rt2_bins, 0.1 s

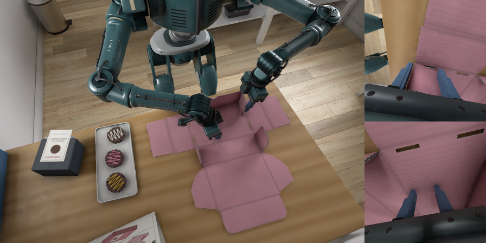R 486 -32 18, 1 37 -93, -100 2 -1, 39. L 406 116 33, -3 -15 -99, 100 -6 -2, 55. Base. Camera 796 -254 724, -48 14 -87, 29 96 -1

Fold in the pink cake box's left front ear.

0 128 128 128 128 128 128 163 127 122 128 128 127 128 176 128 128 128
